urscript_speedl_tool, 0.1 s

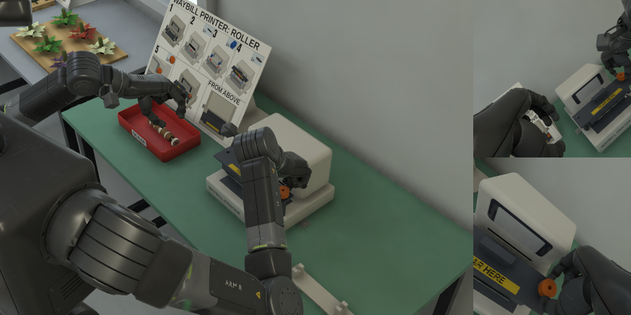R 100 928 934, 0 100 0, 74 1 67, 11, tips 15 28 124, 17 66 125, 7 44 66, -9 40 59, -21 40 53. L -153 810 1050, 34 94 7, -84 33 -42, 30, tips 14 -24 124, 24 -69 125, 6 -69 125, -10 -40 66, -22 -39 60. Base. Camera 1052, 0 66 75, 100 1 0

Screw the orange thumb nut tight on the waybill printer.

speedl(in_tool([0.000, 0.000, 0.000, -0.01, 0.01, 1.16]), a=5) # right
rq_move(255) # right
set_thumb([-0.015, -0.081, 0.025]) # right
set_index([-0.009, 0.088, 0.030]) # right
set_middle([0.000, 0.000, 0.016]) # right
set_ring([0.001, -0.004, 0.010]) # right
set_little([-0.002, -0.009, 0.007]) # right
speedl(in_tool([-0.003, 0.001, 0.000, 0.00, 0.00, 0.00]), a=5) # left
rq_move(176) # left
set_thumb([0.000, 0.000, 0.000]) # left
set_index([0.000, 0.000, 0.000]) # left
set_middle([0.000, 0.000, 0.000]) # left
set_ring([0.000, 0.000, 0.000]) # left
set_little([0.000, 0.000, 0.000]) # left
set_base([0.000, 0.000, 0.00])
